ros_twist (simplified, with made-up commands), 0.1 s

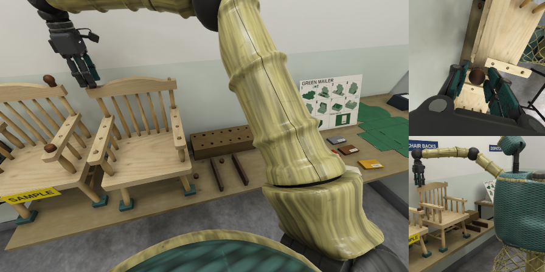R 814 129 542, 0 -1 -100, -98 17 0, 42. Base. Head -24 43. Camera 126 -34 779, 67 -29 -68, -40 -92 0

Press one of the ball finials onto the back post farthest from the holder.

twist: {linear: {x: -0.002, y: 0.000, z: 0.063}, angular: {x: 0.00, y: 0.00, z: 0.00}}
gripper: {position: 0.042}
cmd_vel: {linear: {x: 0.000, y: 0.000}, angular: {z: 0.00}}
head: {pan: 0.00, tilt: 0.00}
